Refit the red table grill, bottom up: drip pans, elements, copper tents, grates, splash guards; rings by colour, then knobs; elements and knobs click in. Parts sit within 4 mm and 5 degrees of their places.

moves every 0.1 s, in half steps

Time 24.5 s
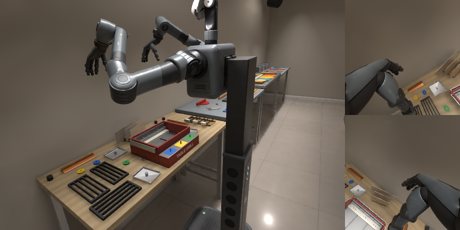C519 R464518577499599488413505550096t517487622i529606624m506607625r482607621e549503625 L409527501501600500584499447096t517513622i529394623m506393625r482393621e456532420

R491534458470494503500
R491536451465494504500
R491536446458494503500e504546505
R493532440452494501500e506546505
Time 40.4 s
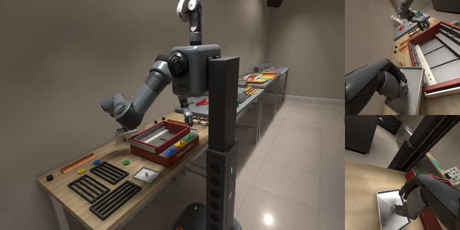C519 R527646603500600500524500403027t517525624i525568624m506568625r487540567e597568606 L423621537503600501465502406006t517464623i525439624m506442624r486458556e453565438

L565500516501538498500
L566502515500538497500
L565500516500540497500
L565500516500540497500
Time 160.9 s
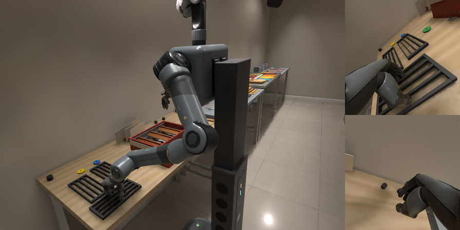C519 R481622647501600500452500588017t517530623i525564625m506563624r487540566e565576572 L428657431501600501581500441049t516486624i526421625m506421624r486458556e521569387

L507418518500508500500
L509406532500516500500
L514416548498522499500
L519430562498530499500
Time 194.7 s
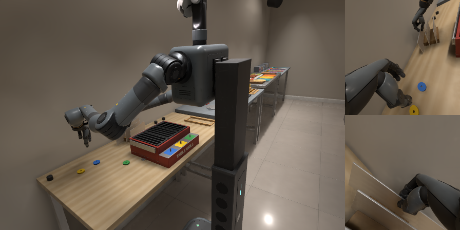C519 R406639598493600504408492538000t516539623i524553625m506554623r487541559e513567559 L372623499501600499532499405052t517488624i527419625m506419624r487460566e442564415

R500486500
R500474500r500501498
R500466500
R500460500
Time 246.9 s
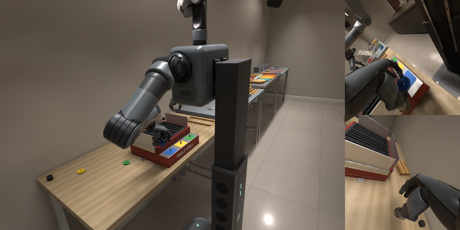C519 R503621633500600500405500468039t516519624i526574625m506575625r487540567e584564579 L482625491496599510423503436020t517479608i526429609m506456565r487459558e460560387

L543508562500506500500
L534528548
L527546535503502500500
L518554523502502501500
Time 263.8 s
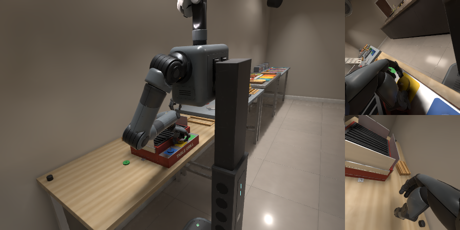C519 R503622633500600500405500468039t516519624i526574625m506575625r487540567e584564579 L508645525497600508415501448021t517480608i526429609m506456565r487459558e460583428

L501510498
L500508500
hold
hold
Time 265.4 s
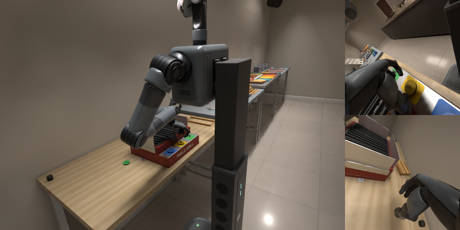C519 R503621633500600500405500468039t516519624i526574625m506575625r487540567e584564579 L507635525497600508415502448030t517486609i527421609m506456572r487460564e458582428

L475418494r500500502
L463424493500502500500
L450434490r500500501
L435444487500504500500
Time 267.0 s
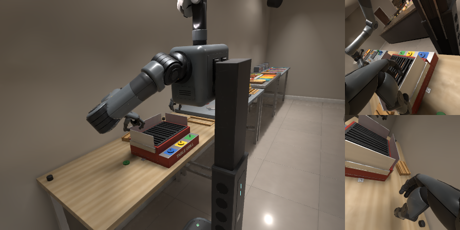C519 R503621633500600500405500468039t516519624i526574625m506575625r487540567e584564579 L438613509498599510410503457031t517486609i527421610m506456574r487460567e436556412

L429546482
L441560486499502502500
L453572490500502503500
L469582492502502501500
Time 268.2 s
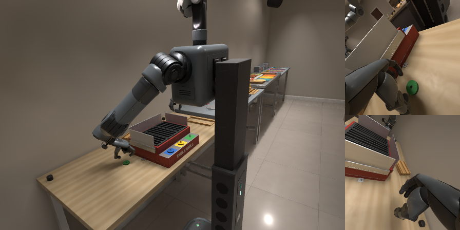C519 R503622633500600500405500468039t516519624i526574625m506575625r487540567e584564579 L421654505498599511409503460031t517486609i527421610m506456574r487460567e441568427

hold
L501514498
L501530498
L502542501
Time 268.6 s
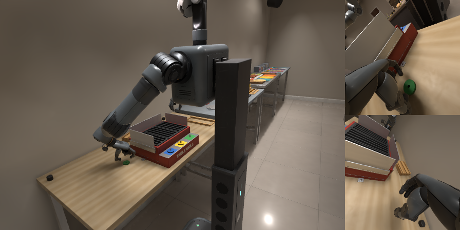C519 R503621633500600500405500468039t516519624i526574625m506575625r487540567e584564579 L422658504498599511409503460031t517486609i527421610m506456574r487460567e442569428

L502542501
L502534501
L500524500
hold
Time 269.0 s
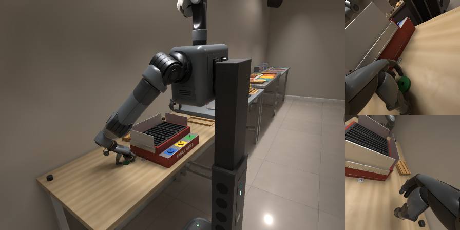C519 R503621633500600500405500468039t516519624i526574625m506575625r487540567e584564579 L422665505498599511409502460030t517486608i527421609m506456574r487460567e443571433

L501506498
Lt500495499i499506499
hold
hold
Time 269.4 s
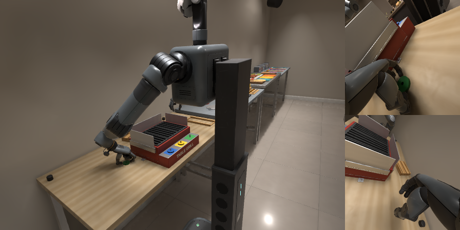C519 R503622633500600500405500468039t516519624i526574625m506575625r487540567e584564579 L422665505498599511409502460025t517482607i526426608m506456574r487460567e443571433

Lt501496500i500505500
hold
Lt500500501i500499501
Lt500499500i500501500r500500499
Lt501498499i500502499m500500497r500500497
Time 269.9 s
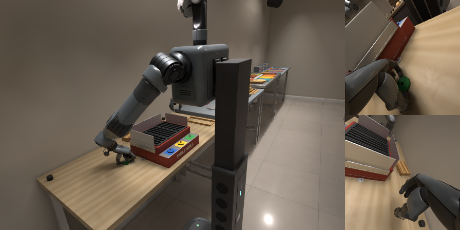C519 R503621633500600500405500468039t516519624i526574625m506575625r487540567e584564579 L422665505498599511409502460022t517481607i526428608m506456574r487460566e443571433

hold
Lt501497500i500504500m500500497r500500497
Lt500497500m500500497r500500497
hold
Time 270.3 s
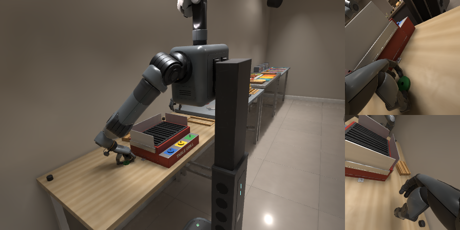C519 R503621633500600500405500468039t516519624i526574625m506575625r487540567e584564579 L422665505498599511409502460021t517480607i526428608m506456570r487459562e443571433

Lm500500497r500500497
L498500499
L498494499i500504499m500500497r500499498
L498486499
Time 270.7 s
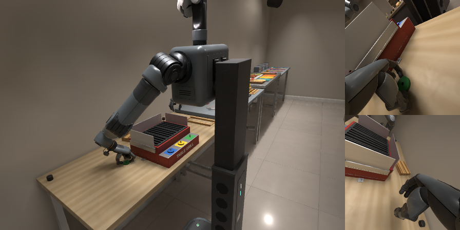C519 R503622633500600500405500468039t516519624i526574625m506575625r487540567e584564579 L422664505498599511409502460021t517480608i526428609m506456567r487459559e443571433

L500480500
L501478498t501496499i500505499m500499498r500499499
L500478500
L500484500
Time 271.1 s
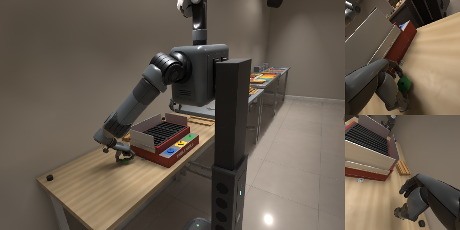C519 R503621633500600500405500468039t516519624i526574625m506575625r487540567e584564579 L422660505498599511409502460021t517480608i526429609m506455565r487458558e442570430

hold
hold
L500500500
hold
L500486500e492490494
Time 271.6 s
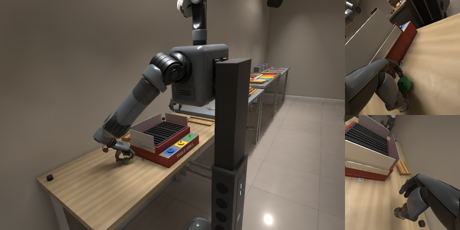C519 R503622633500600500405500468039t516519624i526574625m506575625r487540567e584564579 L422659505498599511409502460021t517480608i526429609m506455565r487458558e442570429

L500464500
L499438502
L500414500
L501398498
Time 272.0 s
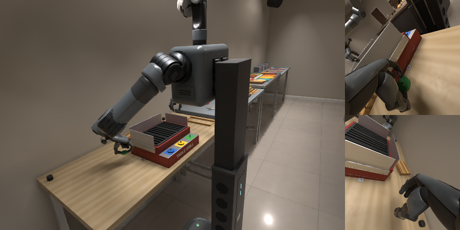C519 R503622633500600500405500468039t516519624i526574625m506575625r487540567e584564579 L422644505497599511409502460021t517480608i526429609m506455565r487458558e440565423

L504396501
L514402505
L523412510
L534424515498500499500
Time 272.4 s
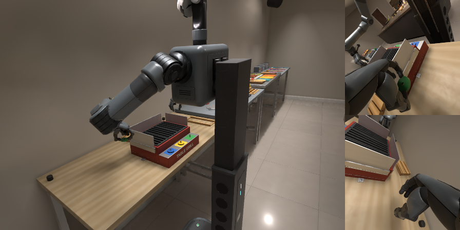C519 R503622633500600500405500468039t516519624i526574625m506575625r487540567e584564579 L425624506498599511409502459021t517480608i526429609m506455565r487458558e437559416

L544436521498498499500e491480488
L556446525
L570456530500498500500
L581466535500496500500
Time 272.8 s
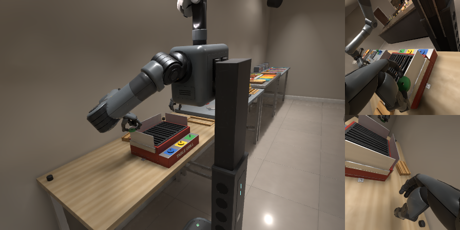C519 R503621633500600500405500468039t516519624i526574625m506575625r487540567e584564579 L438613512497599510409502458021t517480608i526429609m506455565r487458558e436556415

L590478537
L595488540500496500500
L598496543500496500500
L598504543500496500500
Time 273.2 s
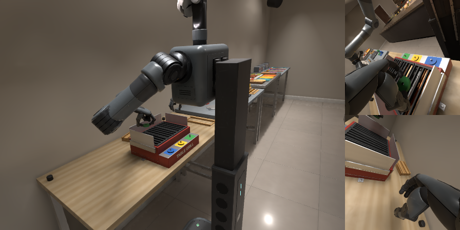C519 R503621633500600500405500468039t516519624i526574625m506575625r487540567e584564579 L459611521497599510411502455021t517480608i526429609m506455565r487458558e437561419

L599510541500496500500
L599512541501496498500
L599512541501496498500
L600514540500496500500
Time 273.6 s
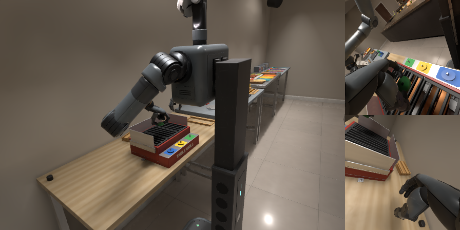C519 R503621633501600500405500468039t516519624i526574625m506575625r487540567e584564579 L480613530497600509412502453021t517480608i526429609m506455565r487458558e441568429

L599514541500496500500
L599514541
L597514540502496501500
L597514540502496501500
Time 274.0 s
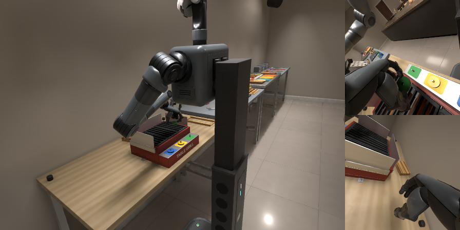C519 R503622633501600500405500468039t516519624i526574625m506575625r487540567e584564579 L501616538496600509413501450021t517480608i526429609m506455565r487458558e448576441

L597516540501496498500e554534555
L590524537501496498500
L579538531500496500500
L560554523
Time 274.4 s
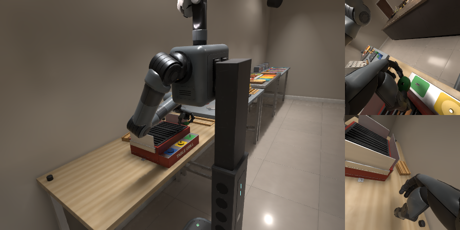C519 R503622633500600500405500468039t516519624i526574625m506575625r487540567e584564579 L520623546496600508414501448021t517480608i526429609m506455565r487458558e459581452

L539572514
L521578506
L507570500
L501548498
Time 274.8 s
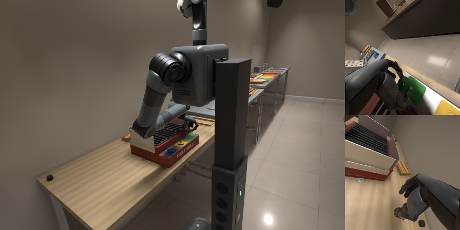C519 R503622633500600500405500468039t516519624i526574625m506575625r487540567e584564579 L524638547496600508414501448021t517480608i526429609m506455565r487458558e465584454

L498522499
hold
hold
hold
L498504499
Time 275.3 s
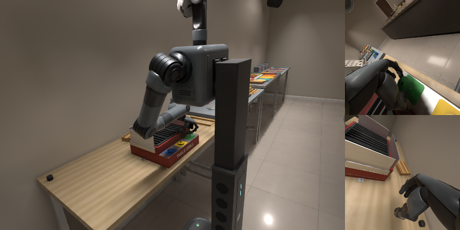C519 R503622633500600500405500468039t516519624i526574625m506575625r487540567e584564579 L524639547496600509414501448021t517480608i526429609m506455565r487458558e466584454

L498508499500498497500
L500508500
L500508500
L501508498
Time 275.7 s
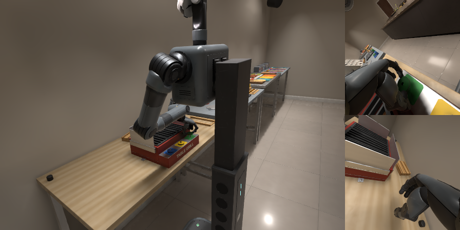C519 R503622633500600500405500468039t516519624i526574625m506575625r487540567e584564579 L524641547497600509415502447021t517480608i526429609m506455565r487458558e466584453

L501508498
L500510500
L500508500
L500506500
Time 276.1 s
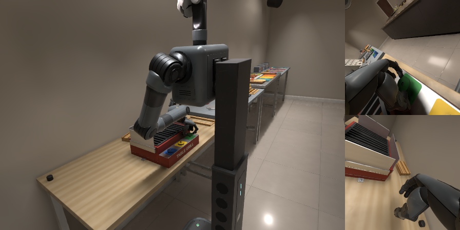C519 R503622633500600500405500468039t516519624i526574625m506575625r487540567e584564579 L524643547497600508415502447021t517480608i526429609m506455565r487458558e466585453

hold
hold
hold
L500506500
L500512500
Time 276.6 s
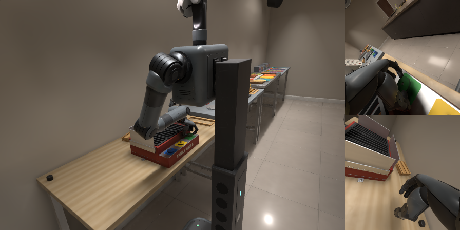C519 R503622633500600500405500468039t516519624i526574625m506575625r487540567e584564579 L524644547497600509415502447021t517480608i526429609m506455565r487458558e467585453

L501514498
L501512498
L500510500
L500506500
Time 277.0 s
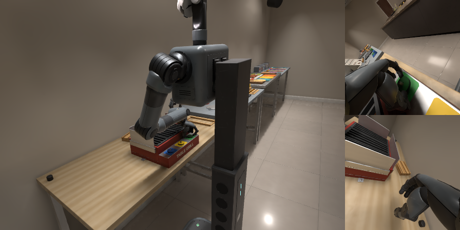C519 R503622633500600500405500468039t516519624i526574625m506575625r487540567e584564579 L524647547497600509415502447021t517480608i526429609m506455565r487458558e467585453

hold
hold
R497480500500502500500 L500502500t500498500i500503499
R494464501500504500500 Lt500499500i500501500
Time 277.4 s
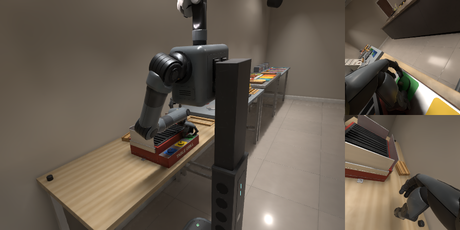C519 R503619633500600500405500469039t516519624i526574625m506575625r487540567e584564579 L524647547497600509415502447021t517480608i526429609m506455565r487458558e467585453

R488466506500510500500 Lt500501500i500499500
R479484512500518500500 Lt500502500i500499500
R466506515500526500500 Lt500502500i500498500
R460528517500530500500 L500500500t500503500i500497500
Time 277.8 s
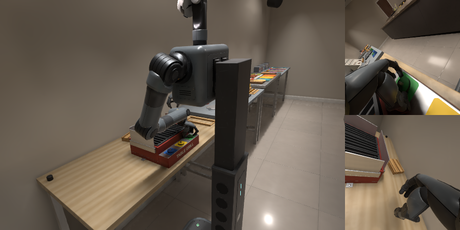C519 R498616635501600500402501480039t516519624i526574625m506575625r487540567e583564580 L524647547497600509415502447023t516482608i526428609m506455565r487458558e467585453

R456538519500534500500 L498482499t501505501i501494500m500500502r500500501
R456542519500534500500 L498458499t501503500m500501504r500501503
R456540519502534501500 L496434499t500504502i500495503m500500505r500501505
R458540519502534501500 L491424496500496500500t500502502m500500506r500501505
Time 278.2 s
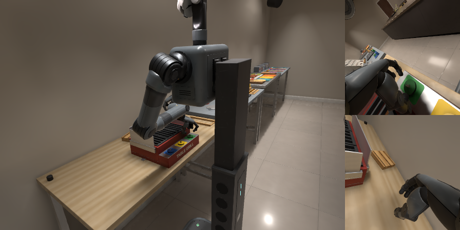C519 R488626640500600499400500508039t516519624i526574625m506575625r487540567e576568579 L523637547497600509415502447031t517486609i527421610m506456569r487459562e465584453

R458542519502534501500 L478422489500486500500m500500505r500501505
R460546517503534500500 L465426484498478499500m500500504e491502466
R464556515501530498500 L454440475498472499500m500500503
R469566512500524500500 L444454468497466500500r500500501
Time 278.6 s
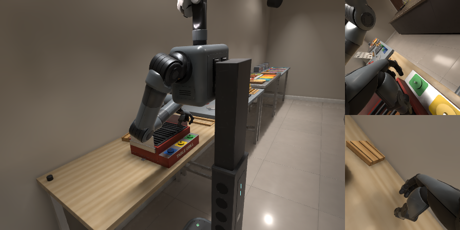C519 R480637644501600499405501531039t516519624i526574625m506575625r487540567e566572577 L515622543497600508426503433033t517487610i527420612m506456574r487460566e463584446

R480564507502516501500 L436466465496464499500
R492550504503508500500 L432476464497462498500
R500530503 L431486461498462499500
L430490460498462499500
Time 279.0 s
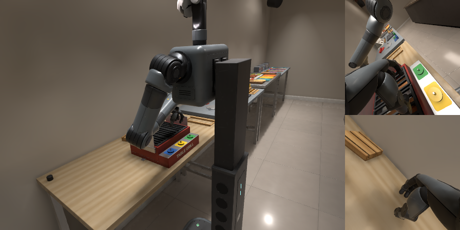C519 R478646644501600499407501536039t516519624i526574625m506575625r487540567e559574575 L502618536496600505444502417033t517487610i527420612m506456575r487460566e462584432

R501500498 L424490458497462498500
L421492456497462498500
L417492453498462499500
L411490452498462499500
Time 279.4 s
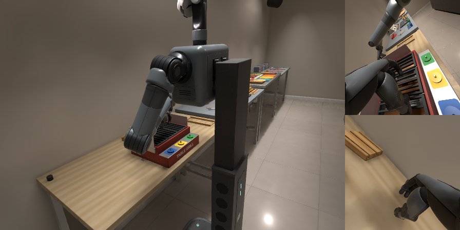C519 R478646644501600500407501536039t516519624i526574625m506575625r487540567e559574575 L486616527497600502470501405033t517487610i527420612m506456575r487460566e464582417

L408490449498462499500
L405490447498464499500e513480440
L403490446498466499500e512476444
L404490448498468499500
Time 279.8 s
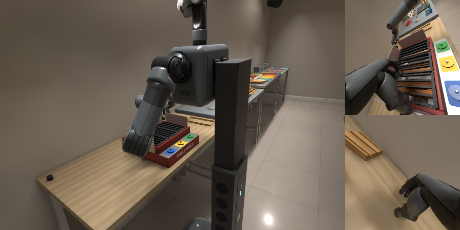C519 R478646644501600500407501536039t516519624i526574625m506575625r487540567e559574575 L465614516499600501497501400033t517487610i527420612m506456575r487460566e466578403

L402488447498470499500
L402488447498474499500
L403490446498476499500
L403490446500478500500
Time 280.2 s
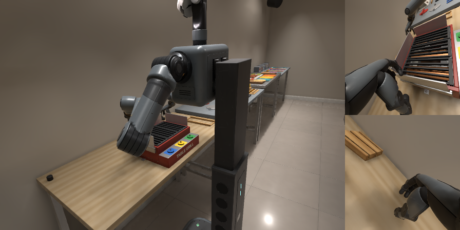C519 R478646644501600500407501536039t516519624i526574625m506575625r487540567e559574575 L444611504500600500517500401033t517487610i527420612m506456575r487460566e465570394

L403490446500482500500
L405490450500486500500
L411500452500488500500
L421512459500490500500
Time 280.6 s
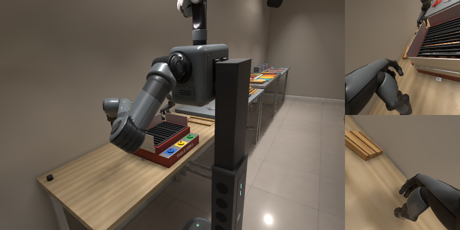C519 R478646644501600500407501536039t516519624i526574625m506575625r487540567e559574575 L422610492501600500529500404033t517487610i527420612m506456575r487460566e463563387

L438530466
L454546475500496500500
L470554483
L488552493
